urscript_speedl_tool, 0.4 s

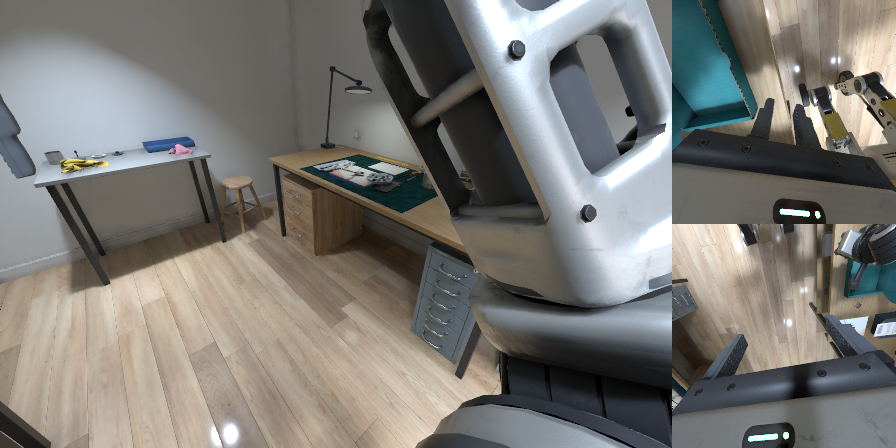R -276 54 146, 0 100 0, -71 0 -71, 110. L -391 420 -64, 0 100 0, 97 0 26, 28. Base. Head -45 30. Camera 528, 0 50 87, 100 0 0

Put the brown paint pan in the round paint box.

speedl(in_tool([0.000, 0.001, -0.001, 0.00, 0.00, 0.00]), a=5) # right
rq_move(0) # right
speedl(in_tool([0.000, 0.000, 0.000, 0.00, 0.00, 0.00]), a=5) # left
rq_move(191) # left
set_base([0.153, -0.006, -0.153])
set_head([0.00, 0.00])
